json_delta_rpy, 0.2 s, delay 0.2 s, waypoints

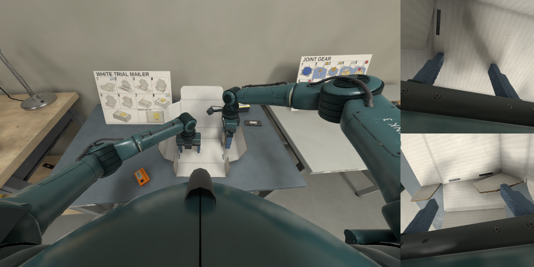R 505 -124 99, -18 0 -98, 98 -1 -18, 110. L 485 54 15, 0 0 -100, -2 -100 0, 79. Base. Head 0 50. Camera 103 0 602, 65 0 -76, 0 -100 0

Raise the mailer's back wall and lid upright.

{"right": {"position": {"x": -24.8, "y": 1.0, "z": -16.7}, "rotation": {"roll": 0.0, "pitch": 6.1, "yaw": 0.2}}, "left": {"position": {"x": -1.9, "y": 0.8, "z": -9.0}, "rotation": {"roll": 1.6, "pitch": 0.7, "yaw": -0.2}, "grip": 0.50}, "base": {"forward": 0.0, "left": 0.1, "turn_left": 0.0}, "head": {"pan": 0.8, "tilt": -0.2}}
